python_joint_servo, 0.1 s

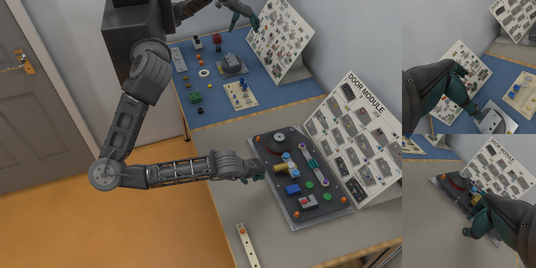R joints -48 39 35 127 67 -57 -28, 321 -427 94, 1 0 -100, 91 41 1, 13, tips 15 28 124, 15 67 125, 6 43 74, -10 40 66. L joints 5 42 -2 142 41 -95 25, 417 252 254, 0 -1 -100, -98 20 0, 96, tips 15 12 123, 21 -106 124, 4 -106 125, -13 -107 122. Torso joints 467. Base. Camera 161 -1026 1097, 0 64 -77, 99 -10 -8
right.servo_j([-0.843, 0.686, 0.618, 2.219, 1.169, -0.990, -0.484])
right.gripper.move(0.013)
right.move_thumb(0.015, 0.028, 0.124)
right.move_index(0.015, 0.067, 0.125)
right.move_middle(0.006, 0.043, 0.074)
right.move_ring(-0.010, 0.040, 0.066)
left.servo_j([0.093, 0.738, -0.028, 2.471, 0.709, -1.664, 0.437])
left.gripper.move(0.096)
left.move_thumb(0.015, 0.012, 0.123)
left.move_index(0.021, -0.106, 0.124)
left.move_middle(0.004, -0.106, 0.125)
left.move_ring(-0.013, -0.107, 0.122)
torso.move(0.467)
base.move(0.000, 0.000, 0.000)

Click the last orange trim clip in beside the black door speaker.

right.servo_j([-0.886, 0.653, 0.734, 2.125, 1.297, -1.008, -0.643])
right.move_index(0.015, 0.066, 0.125)
right.move_ring(-0.010, 0.040, 0.065)
left.servo_j([0.096, 0.739, -0.029, 2.471, 0.709, -1.667, 0.438])
